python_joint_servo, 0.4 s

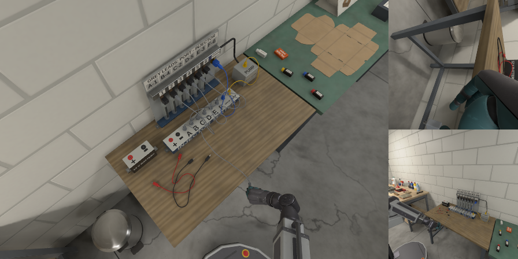R joints 49 61 30 49 -60 -162, 464 -295 759, 52 -32 -79, 31 93 -17, 11, tips 15 26 122, 15 69 123, 7 36 86, -9 31 78, -18 32 70. Torso joints 696. Base. Camera 411 50 1949, 38 -20 -90, -50 -87 -2
arm.servo_j([0.864, 1.057, 0.030, 0.863, -1.048, -2.832])
arm.gripper.move(0.011)
arm.move_thumb(0.015, 0.026, 0.122)
arm.move_index(0.015, 0.069, 0.123)
arm.move_middle(0.007, 0.036, 0.086)
arm.move_ring(-0.009, 0.031, 0.078)
arm.move_little(-0.018, 0.032, 0.070)
torso.move(0.696)
base.move(0.000, 0.000, 0.000)

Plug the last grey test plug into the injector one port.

arm.servo_j([0.880, 1.004, 0.052, 0.900, -1.027, -2.906])
arm.move_thumb(0.015, 0.027, 0.121)
arm.move_middle(0.006, 0.036, 0.087)
arm.move_ring(-0.008, 0.031, 0.078)
arm.move_little(-0.018, 0.033, 0.071)
